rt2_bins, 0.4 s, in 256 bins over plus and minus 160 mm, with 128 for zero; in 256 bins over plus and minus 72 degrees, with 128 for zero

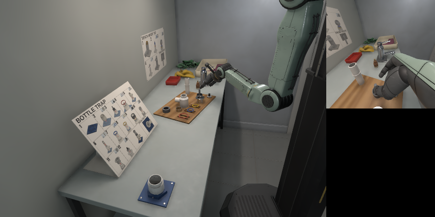R 354 -504 102, 62 -28 -73, -42 -91 0, 18, tips 19 30 149, 20 82 150, 8 52 90, -13 48 80. Base. Camera 487 779 617, 11 -88 -47, -99 -7 -10

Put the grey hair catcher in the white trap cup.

0 139 123 118 128 128 128 215 128 128 128 128 128 128 128 128 128 128 128 128 128 128 128
